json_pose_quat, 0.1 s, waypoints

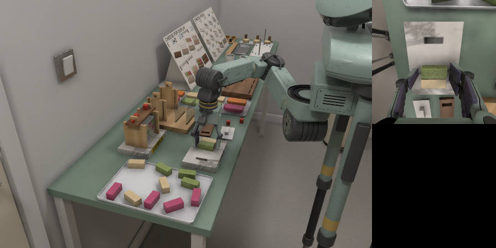R 539 -6 50, 0 0 -100, 100 -1 0, 69. Base. Camera 287 972 694, 28 -83 -49, -95 -32 0
{"arm": {"position": [0.539, -0.006, 0.050], "rotation": [0.001, -0.712, -0.702, 0.000], "gripper": 0.069}, "base": [0.000, 0.000, 0.000]}

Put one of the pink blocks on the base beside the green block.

{"arm": {"position": [0.539, -0.005, 0.063]}, "base": [0.000, 0.000, -0.001]}
